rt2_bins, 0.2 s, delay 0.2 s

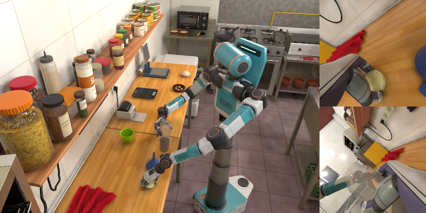R 420 -169 199, 0 100 -1, 100 0 2, 65, tips 15 7 123, 21 89 123, 4 84 123, -12 86 120, -28 99 100. L 668 23 15, 0 0 -100, -93 36 0, 52, tips 15 -15 122, 21 -81 123, 4 -83 123, -12 -75 119, -28 -77 107. Camera 1204 978 1347, -45 -69 -57, -84 54 0

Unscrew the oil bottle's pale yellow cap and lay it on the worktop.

0 128 128 128 128 128 128 118 128 128 128 128 128 128 128 128 128 128 128 128 128 128 128 128 128 128 128 128 128 152 128 128 128 128 128 128 128 128 128 128 128 128 128 128 128
